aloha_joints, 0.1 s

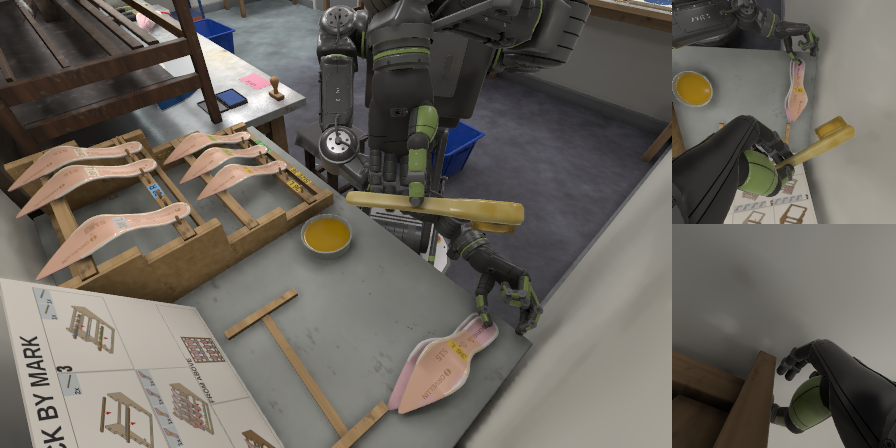R joints 61 -7 -94 64 -29 -38 21, 597 213 819, 98 -2 -21, 3 100 7, 40, tips 14 20 124, 23 74 126, 6 75 125, -10 40 66, -22 39 60. L joints 113 -8 -84 41 -108 96 48, 654 6 1141, 92 15 -36, 38 -11 92, 3, tips 15 -41 123, 21 -58 126, 4 -60 125, -14 -60 122, -28 -65 110. Torso joints 330. Base. Camera 924 -16 1387, -65 -16 -75, -23 97 -1
[1.964, -0.132, -1.471, 0.714, -1.884, 1.671, 0.837, 0.03, 0.015, -0.041, 0.123, 0.021, -0.058, 0.126, 0.004, -0.060, 0.125, -0.014, -0.060, 0.122, -0.028, -0.065, 0.110, 1.071, -0.130, -1.636, 1.111, -0.512, -0.670, 0.360, 0.41, 0.014, 0.020, 0.124, 0.023, 0.074, 0.126, 0.006, 0.075, 0.125, -0.010, 0.040, 0.066, -0.022, 0.039, 0.060, 0.330, 0.000, 0.000, 0.000]

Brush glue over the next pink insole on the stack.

[1.872, 0.011, -1.458, 0.936, -1.884, 1.570, 0.861, 0.00, 0.019, -0.060, 0.114, 0.020, -0.044, 0.120, 0.004, -0.058, 0.125, -0.014, -0.058, 0.121, -0.028, -0.065, 0.109, 1.062, -0.129, -1.634, 1.103, -0.522, -0.664, 0.375, 0.43, 0.025, 0.018, 0.125, 0.023, 0.074, 0.126, 0.006, 0.075, 0.125, -0.010, 0.040, 0.066, -0.021, 0.039, 0.060, 0.330, 0.000, 0.000, 0.000]
